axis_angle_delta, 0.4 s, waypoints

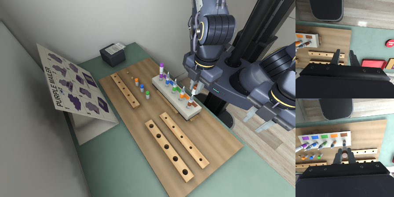R 403 68 195, 0 0 -100, 6 100 0, 17. L 389 274 218, 0 0 -100, 6 100 0, 30. Camera 742 253 611, -33 -50 -80, -80 59 -4

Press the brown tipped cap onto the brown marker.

right position: 0.0 -0.2 0.0; rotation: 0.71 -0.60 0.37 0.1; gripper: 0.0
left position: 0.0 0.0 0.0
